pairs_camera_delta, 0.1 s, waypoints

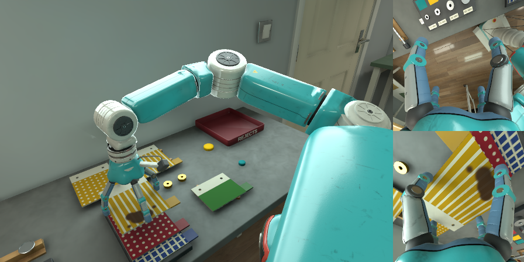R -155 164 615, 3 87 50, -80 32 -51, 116, tips 0 -64 124, 80 0 120, 0 65 124, -81 0 119. L -296 138 183, 4 87 50, 48 -45 75, 126, tips 0 73 123, 73 0 123, 0 -73 123, -73 0 123. Base. Camera 519, -4 -87 -50

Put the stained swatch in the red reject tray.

R: position x=+5 y=-16 z=+0 grip=-14 thumb thumb_x=+0 thumb_y=+8 thumb_z=+2 index index_x=-3 index_y=+0 index_z=+2 middle middle_x=+0 middle_y=-11 middle_z=+2 ring ring_x=+5 ring_y=+0 ring_z=+3 | L: position x=+0 y=+0 z=+1 rotation rx=+0.2 ry=+0.0 rz=+0.0 | base forward=+0 left=+0 turn_left=+0.0
